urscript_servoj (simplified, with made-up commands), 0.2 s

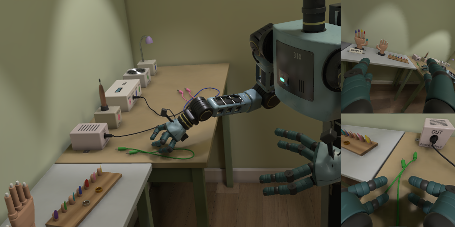R joints -21 26 -1 124 -3 -48 123, 492 -318 823, 84 -13 -53, -16 -99 0, 35, tips 19 -26 110, 19 25 110, -19 26 110, -19 -25 110. L joints -9 21 57 122 -71 88 -120, 385 366 1071, 71 -70 -7, -65 -69 32, 112, tips 19 66 131, 19 -66 131, -19 -66 131, -19 66 131. Torso joints 666. Base. Camera 785 1086 1528, -24 -90 -38, -95 30 -11
right: servoj([-0.3588, 0.4541, -0.0122, 2.1607, -0.0586, -0.8344, 2.1463])
right: rq_move(175)
right: set_thumb([0.019, -0.026, 0.110])
right: set_index([0.019, 0.025, 0.110])
right: set_middle([-0.019, 0.026, 0.110])
right: set_ring([-0.019, -0.025, 0.110])
left: servoj([-0.1647, 0.3610, 0.9865, 2.1247, -1.2427, 1.5371, -2.0951])
left: rq_move(0)
left: set_thumb([0.019, 0.066, 0.131])
left: set_index([0.019, -0.066, 0.131])
left: set_middle([-0.019, -0.066, 0.131])
left: set_ring([-0.019, 0.066, 0.131])
set_torso([0.666])
set_base([0.000, 0.000, 0.0000])

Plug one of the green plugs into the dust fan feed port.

right: servoj([-0.2254, 0.5166, 0.0020, 2.1519, 0.0666, -0.9403, 2.1004])
right: rq_move(176)
right: set_index([0.019, 0.025, 0.111])
right: set_middle([-0.019, 0.027, 0.110])
right: set_ring([-0.019, -0.026, 0.110])
left: servoj([-0.1643, 0.3616, 0.9856, 2.1242, -1.2433, 1.5367, -2.0951])
set_base([0.000, 0.000, 0.0002])
